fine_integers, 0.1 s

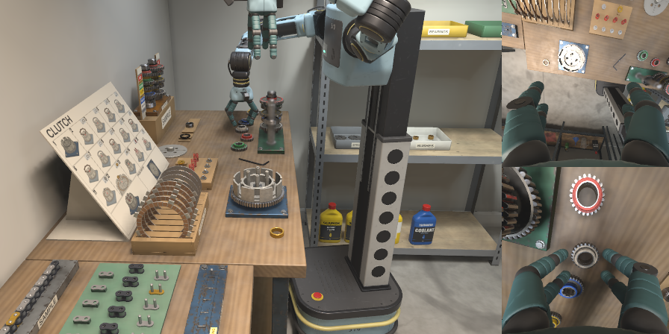R 412 -102 43, 0 0 -100, 99 14 0, 47, tips 19 -31 131, 19 32 131, -19 31 131, -19 -31 131. L 404 380 386, 0 0 -100, 0 -100 0, 112, tips 19 66 131, 19 -66 131, -19 -66 131, -19 66 131. Base. Camera 545 1430 561, -10 -90 -42, -99 11 0
41210,-10209,4302,20553,23752,-14,4672,1868,-3135,13115,1857,3158,13096,-1857,3144,13124,-1857,-3102,13104,40366,38043,38642,-31415,-10,29,11170,1856,6611,13104,1857,-6606,13105,-1857,-6606,13105,-1857,6613,13102,0,0,0

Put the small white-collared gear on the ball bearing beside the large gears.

41215,-10155,1769,20548,23751,0,4428,1866,-2833,13117,1857,2861,13093,-1857,2840,13127,-1857,-2799,13108,40384,38023,38637,-31412,-9,34,11170,1856,6611,13104,1857,-6606,13105,-1857,-6606,13105,-1857,6614,13101,0,1,0
